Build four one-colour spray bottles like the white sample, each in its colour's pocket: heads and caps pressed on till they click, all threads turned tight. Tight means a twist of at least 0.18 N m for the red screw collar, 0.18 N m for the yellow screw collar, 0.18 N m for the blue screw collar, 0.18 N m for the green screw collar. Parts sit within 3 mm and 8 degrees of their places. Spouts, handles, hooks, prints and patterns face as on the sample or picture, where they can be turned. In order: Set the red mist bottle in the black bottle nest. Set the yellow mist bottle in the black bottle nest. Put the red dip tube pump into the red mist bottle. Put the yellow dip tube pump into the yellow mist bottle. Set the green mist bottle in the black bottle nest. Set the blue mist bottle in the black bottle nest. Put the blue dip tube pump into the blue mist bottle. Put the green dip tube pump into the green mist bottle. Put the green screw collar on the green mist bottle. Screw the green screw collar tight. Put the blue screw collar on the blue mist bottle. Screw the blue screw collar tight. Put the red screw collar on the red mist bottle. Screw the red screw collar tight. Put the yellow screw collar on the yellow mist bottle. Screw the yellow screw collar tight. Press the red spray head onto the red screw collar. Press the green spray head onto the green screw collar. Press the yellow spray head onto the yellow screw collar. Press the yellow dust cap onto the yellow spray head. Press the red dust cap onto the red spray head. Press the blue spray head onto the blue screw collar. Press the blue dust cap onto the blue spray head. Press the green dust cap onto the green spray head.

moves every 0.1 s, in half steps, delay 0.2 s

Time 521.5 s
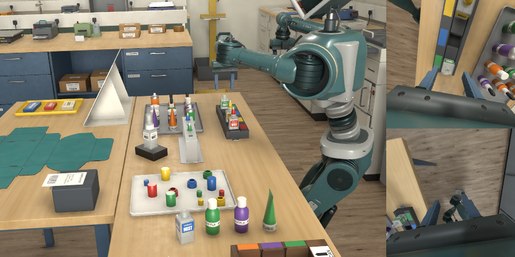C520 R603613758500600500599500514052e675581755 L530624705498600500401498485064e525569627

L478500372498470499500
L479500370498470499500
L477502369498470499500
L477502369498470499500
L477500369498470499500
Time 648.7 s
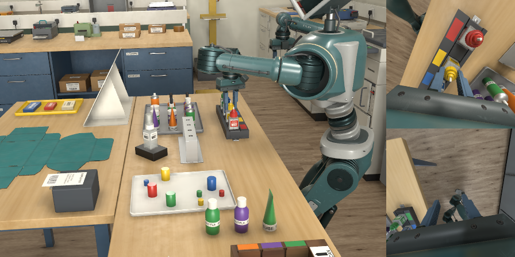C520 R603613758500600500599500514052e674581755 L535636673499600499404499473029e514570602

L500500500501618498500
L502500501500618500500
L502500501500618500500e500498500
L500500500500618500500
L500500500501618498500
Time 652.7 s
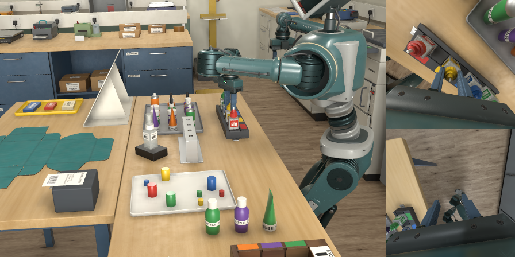C520 R603613758500600500599500514052e675581755 L535637673499600499448500586029e513573602

L500500500500588500500
L500500500500602500500
L500500500500606500500
L500500500500608500500
L500500500500608500500
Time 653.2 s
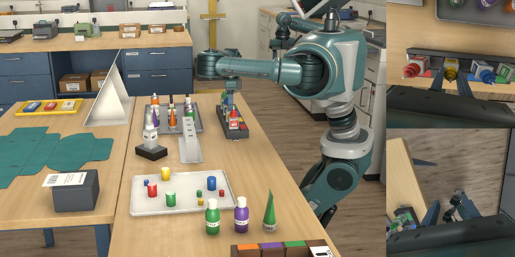C520 R603613758500600500599500514052e675581755 L535637673499600499515501599029e513574602

L500500500500606500500e500496497
L500500500500600500500
L500500500500580500500
L500500500500556500500
L500500500500532500500
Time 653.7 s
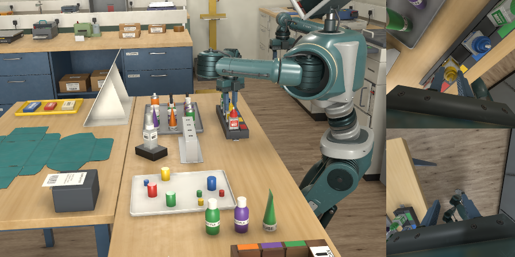C520 R603613758500600500599500515052e674581755 L535637673499600500587501548030e513574602

hold
hold
hold
L500500500500514500500
L500500500500526500500
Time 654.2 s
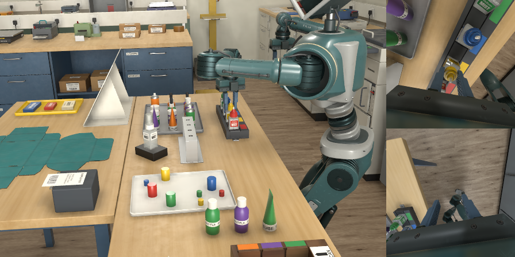C520 R603613758500600500599500515052e674581755 L535637673499600500595501531029e513574602

L500500500500544500500
L500500500500556500500
L500500500500550500500
L500500500500536500500
L500500500500522500500
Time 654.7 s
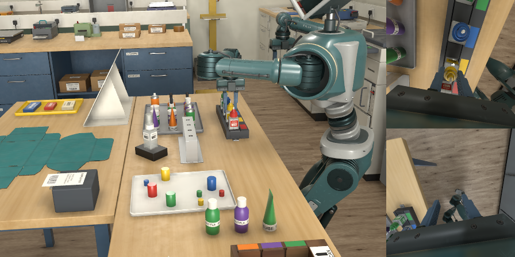C520 R603613758500600500599500515052e674581755 L535637673500600500600500500030e513575602

hold
hold
L500500500500500500510
hold
hold
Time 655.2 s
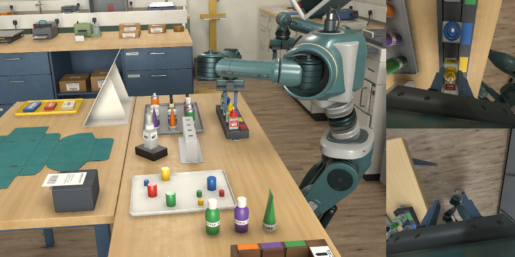C520 R603613758500600500599500514052e674581755 L535637673500600500599500488029e513575602

hold
L500500500500496500500
L500500500500478500500
L500500500500456500500
L500500500500426500500
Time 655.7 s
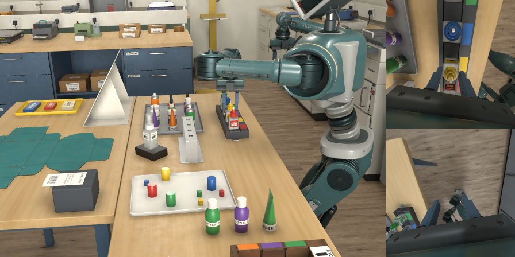C520 R603613758500600500599500514052e674581755 L535637673500600500600500490039e513575602

L500500500500406500500
L498500499500414500500e500492497
L498500499500438500462
L500500500500466500500
hold
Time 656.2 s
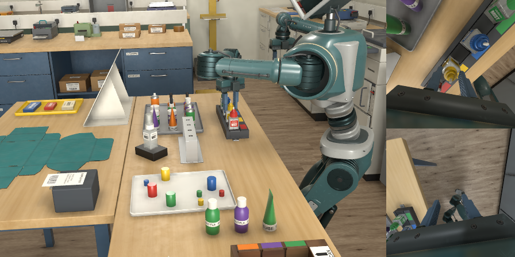C520 R603613758500600500599500514052e674581755 L535637673499600500584501554038e513574602

hold
L500500500500504500500
L500500500500520500500
L500500500500538500500
L500500500500548500500
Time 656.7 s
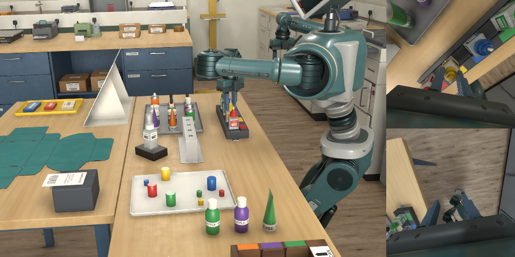C520 R603613758500600500599500515052e675581755 L535637673499600500580501560029e513574602

L500500500500548500500
L500500500500532500500
hold
hold
L500500500500502500514
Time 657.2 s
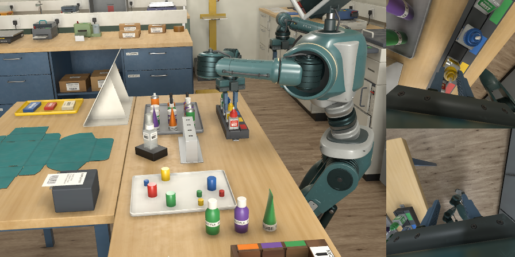C520 R603613758500600500599500514052e675581755 L535637673499600500595501532029e513574602

hold
hold
hold
L500496500
L500476500
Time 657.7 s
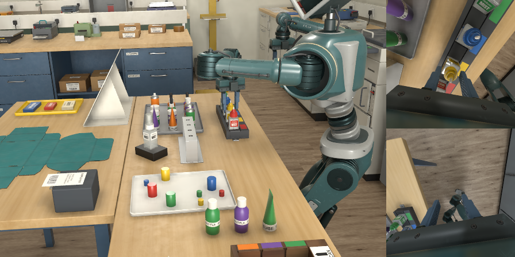C520 R603613758500600500599500514052e675581755 L535637673499600500595501531043e513574602

L500450497
L495428482500496500500
L489422460500490500487
L479452422500480500500
L472492390500472500500e490494385
